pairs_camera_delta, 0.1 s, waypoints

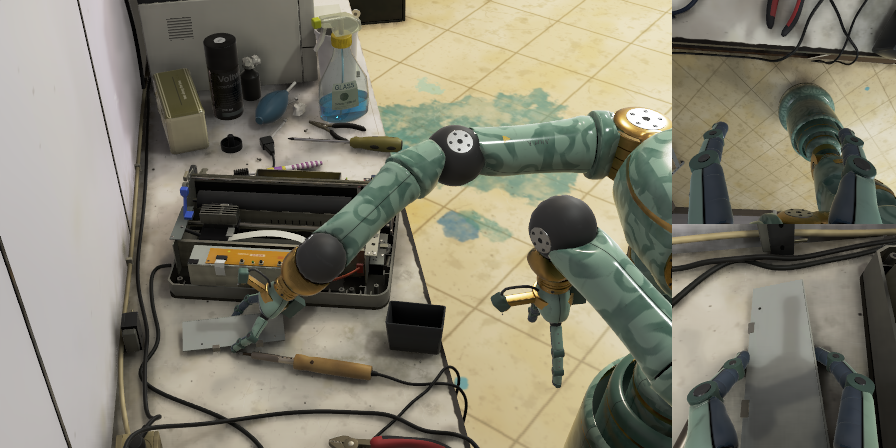R -141 149 1340, -70 60 38, -11 -62 78, 48, tips 0 -32 97, 0 27 97. L 234 138 1069, 3 77 63, -11 -63 77, 83, tips 0 50 96, 0 -49 97. Camera 1716, -4 -77 -63

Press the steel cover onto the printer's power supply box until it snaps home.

R: position x=-1 y=-12 z=-9 grip=-15 thumb thumb_x=+0 thumb_y=+7 thumb_z=+0 index index_x=+0 index_y=-10 index_z=-1 | L: position x=+0 y=-1 z=+0 rotation rx=-0.1 ry=+0.2 rz=-0.1
